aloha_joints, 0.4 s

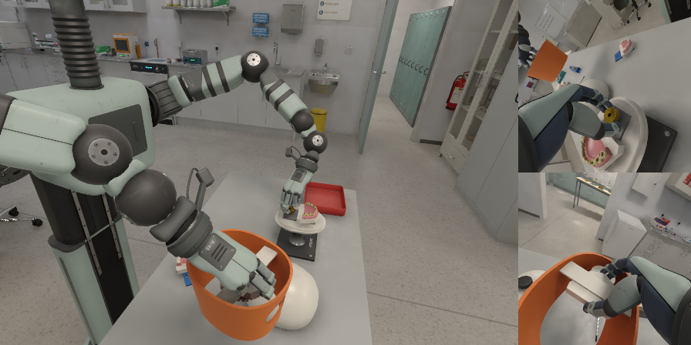R joints 140 40 37 116 31 9 -1, 543 -163 1101, 8 42 -91, 98 -20 0, 54, tips 13 6 105, 20 74 105, 5 72 105, -8 36 47. L joints 120 34 22 84 3 -54 -118, 501 222 978, 1 -1 -100, 21 98 0, 28, tips 13 -20 104, 20 -59 105, 5 -60 105, -8 -34 56. Torso joints 804. Base. Camera 665 -438 1448, -33 82 -47, 92 40 4
[2.093, 0.593, 0.377, 1.473, 0.054, -0.934, -2.059, 0.34, 0.013, -0.020, 0.104, 0.020, -0.059, 0.105, 0.005, -0.060, 0.105, -0.008, -0.034, 0.056, 2.444, 0.704, 0.639, 2.027, 0.545, 0.152, -0.012, 0.67, 0.013, 0.006, 0.105, 0.020, 0.074, 0.105, 0.005, 0.072, 0.105, -0.008, 0.036, 0.047, 0.804, 0.000, 0.000, 0.000]

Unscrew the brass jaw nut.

[2.088, 0.591, 0.378, 1.468, 0.054, -0.936, -2.058, 0.22, 0.013, -0.029, 0.102, 0.019, -0.052, 0.104, 0.005, -0.054, 0.104, -0.008, -0.034, 0.055, 2.445, 0.704, 0.639, 2.024, 0.546, 0.149, -0.013, 0.48, 0.015, 0.033, 0.100, 0.019, 0.059, 0.104, 0.005, 0.059, 0.103, -0.008, 0.036, 0.047, 0.804, 0.000, 0.000, 0.000]
